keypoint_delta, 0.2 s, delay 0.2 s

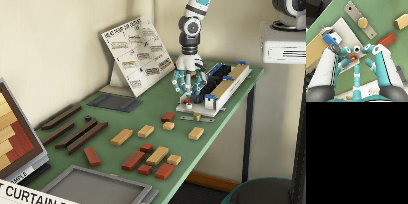R 123 601 1498, 0 100 0, -90 0 44, 46, tips 0 -31 147, 29 -9 147, 18 25 147, -18 25 146, -29 -10 146. Base. Camera 688, -1 40 92, 100 3 0

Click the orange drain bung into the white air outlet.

R499474500505501498497501502t500500500i500500500m500500500r500500500l500500500 B500500500
